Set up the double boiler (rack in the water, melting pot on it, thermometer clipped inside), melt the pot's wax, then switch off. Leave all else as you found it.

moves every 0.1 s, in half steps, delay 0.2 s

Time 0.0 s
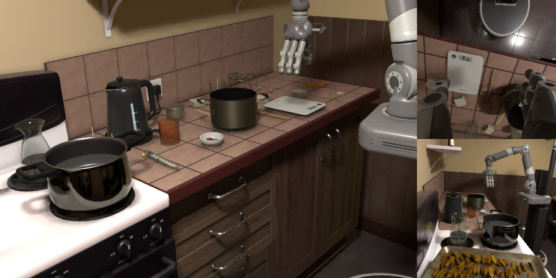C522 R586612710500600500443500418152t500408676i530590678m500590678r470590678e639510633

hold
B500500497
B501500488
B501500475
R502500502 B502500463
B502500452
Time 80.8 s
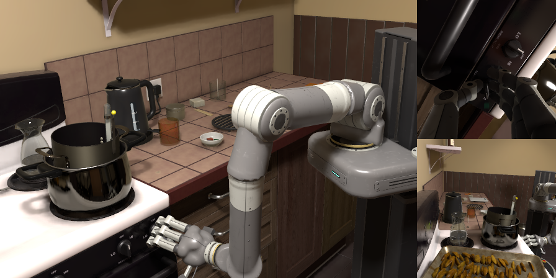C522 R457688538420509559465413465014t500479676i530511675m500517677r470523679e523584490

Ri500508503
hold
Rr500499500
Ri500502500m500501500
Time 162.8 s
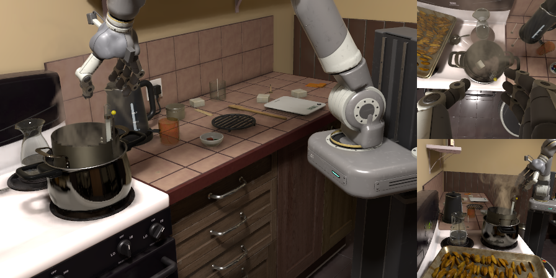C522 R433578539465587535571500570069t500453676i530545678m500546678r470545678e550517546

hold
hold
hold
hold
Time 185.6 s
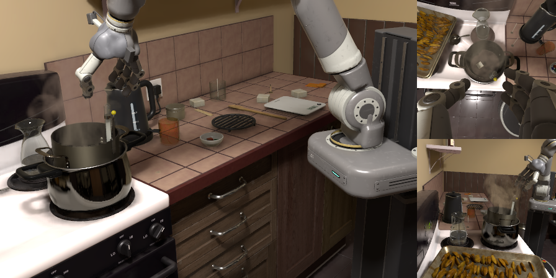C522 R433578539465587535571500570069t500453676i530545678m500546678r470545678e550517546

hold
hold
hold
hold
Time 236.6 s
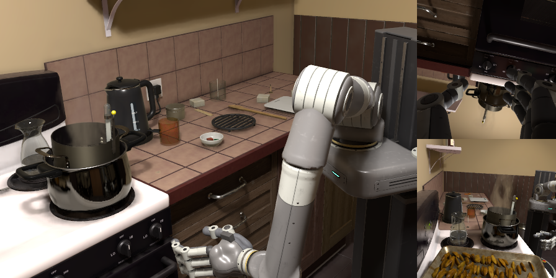C522 R483678514432517572430515430079t500448676i530550678m500550678r470550678e551571473

done
